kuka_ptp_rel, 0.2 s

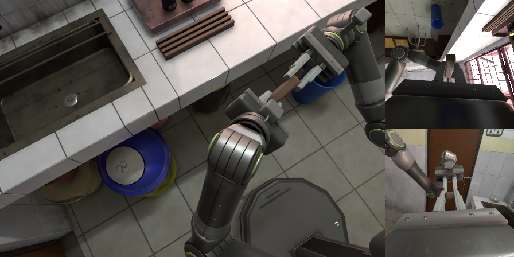R joints 29 -9 94 93 -93 110, 465 67 1134, -26 96 12, 95 22 22, 21. L joints 26 28 132 74 -95 -28, 453 130 1119, 31 -75 -59, 95 22 22, 21. Torso joints 769. Camera 359 373 1623, 24 -14 -96, -51 -86 0

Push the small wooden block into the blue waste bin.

R: GRIP(15.6)
L: PTP_REL {A1 0.22, A2 -0.21, A3 0.15, A4 -0.36, A5 -0.47, A6 0.09}
L: GRIP(45.0)
